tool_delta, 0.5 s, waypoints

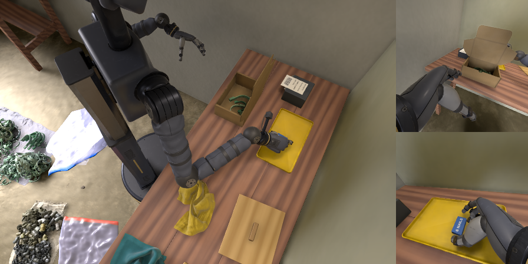R 360 1079 525, 37 75 54, 83 0 -56, 45, tips 15 6 124, 15 88 125, 7 43 74, -10 41 66, -21 39 59. L -56 967 928, 21 66 -72, -98 14 -15, 96, tips 15 12 123, 21 -106 124, 4 -106 125, -13 -107 122, -28 -105 102. Base. Camera 1915, -2 89 46, 100 3 0

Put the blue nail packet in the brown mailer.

R490500515500500500501i500500500m500500500r500500500l500500500 L500501501 B500500500
